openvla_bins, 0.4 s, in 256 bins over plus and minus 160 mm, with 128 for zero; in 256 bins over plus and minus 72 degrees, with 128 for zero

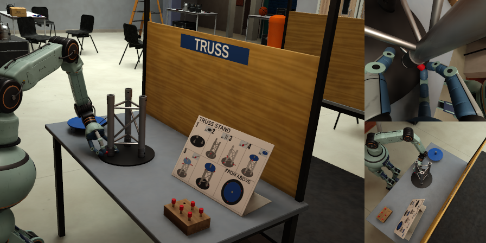R -359 137 1752, 46 79 -40, -67 1 -74, 48, tips 0 -75 148, 10 5 147, -9 2 147. Base. Camera 1484, 6 -94 -33

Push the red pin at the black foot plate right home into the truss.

128 128 128 128 128 128 91 128 117 122 128 128 128 131 126 127 128 128 128
